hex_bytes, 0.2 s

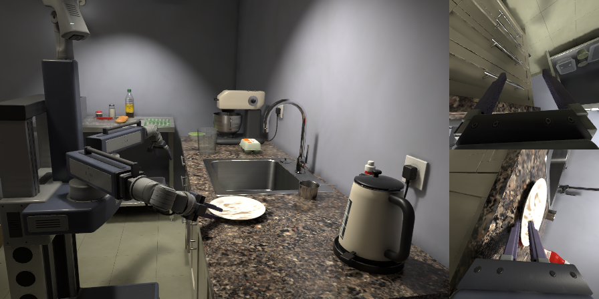R -9 463 998, 62 47 62, 33 -88 33, 17. L -358 546 1971, 19 82 54, -95 0 33, 80. Camera 1396, 1 24 97, 100 -3 0

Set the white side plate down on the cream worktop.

8028057FE800800800FFF800800800800800800000
